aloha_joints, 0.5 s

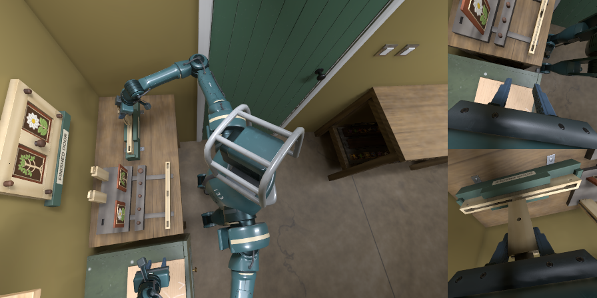R joints 92 79 -90 105 -105 64 -150, 514 -413 214, 52 -1 -86, 0 100 -1, 45. L joints 105 77 -101 119 -70 78 -50, 369 270 214, -1 -35 -94, -100 1 1, 44. Torso joints 448. Base. Camera 208 142 1132, -17 -32 -93, -98 14 13
[1.827, 1.348, -1.766, 2.083, -1.217, 1.364, -0.873, 0.40, 1.599, 1.371, -1.578, 1.836, -1.829, 1.112, -2.622, 0.41, 0.448, 0.000, 0.000, 0.000]

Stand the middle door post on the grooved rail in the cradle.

[1.827, 1.338, -1.766, 2.076, -1.215, 1.365, -0.870, 0.40, 1.526, 1.361, -1.613, 1.812, -1.865, 1.019, -2.609, 0.29, 0.447, 0.000, 0.000, 0.000]
